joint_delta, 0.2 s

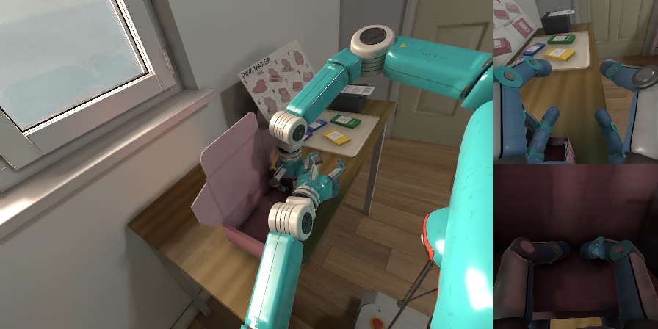R joints 106 39 -95 96 99 -71 118, 483 -86 759, 5 -2 -100, 73 -68 6, 18, tips 0 -18 121, 16 0 120, 0 14 120, -13 0 120. L joints 51 26 -48 114 70 -34 114, 388 -113 844, 6 -98 -17, -78 -15 60, 62, tips 0 40 123, 40 0 123, 0 -35 123, -40 0 123. Torso joints 259. Base. Camera 205 341 1273, 57 -55 -61, -78 -59 -20

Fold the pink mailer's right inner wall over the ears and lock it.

R501499501497502498499524t500485503i515500503m500517503r482500503 L499505510505519478536562t500519500i519500500m500446487r481500500 T499
